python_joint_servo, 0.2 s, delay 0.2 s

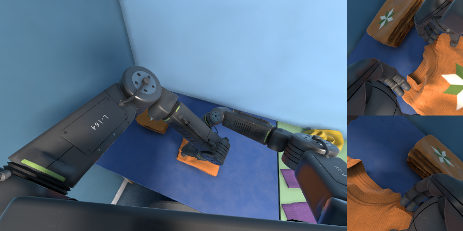R joints 51 30 -83 74 90 -42 -45, 492 -67 817, -8 0 -100, 25 97 -2, 37, tips 13 15 104, 18 64 105, 3 64 105, -11 64 102, -23 66 91. L joints 85 -14 -128 93 74 -81 166, 357 -66 873, -10 -11 -99, -61 -78 15, 36, tips 13 -15 104, 18 -64 105, 4 -64 105, -10 -64 102, -23 -66 92. Torso joints 824. Base. Head 5 54. Camera 127 4 1484, 58 5 -81, 8 -100 0
right.servo_j([0.894, 0.532, -1.445, 1.292, 1.578, -0.733, -0.779])
right.gripper.move(0.037)
right.move_thumb(0.013, 0.015, 0.104)
right.move_index(0.018, 0.064, 0.105)
right.move_middle(0.003, 0.064, 0.105)
right.move_ring(-0.011, 0.064, 0.102)
right.move_little(-0.023, 0.066, 0.091)
left.servo_j([1.481, -0.244, -2.241, 1.621, 1.286, -1.412, 2.899])
left.gripper.move(0.036)
left.move_thumb(0.013, -0.015, 0.104)
left.move_index(0.018, -0.064, 0.105)
left.move_middle(0.004, -0.064, 0.105)
left.move_ring(-0.010, -0.064, 0.102)
left.move_little(-0.023, -0.066, 0.092)
torso.move(0.824)
base.move(0.000, 0.000, 0.000)
head.move(0.080, 0.949)

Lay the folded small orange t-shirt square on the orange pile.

right.servo_j([0.875, 0.518, -1.437, 1.258, 1.591, -0.723, -0.819])
right.gripper.move(0.036)
right.move_index(0.018, 0.065, 0.105)
right.move_little(-0.024, 0.065, 0.092)
left.gripper.move(0.037)
left.move_thumb(0.013, -0.014, 0.104)
left.move_little(-0.023, -0.066, 0.091)
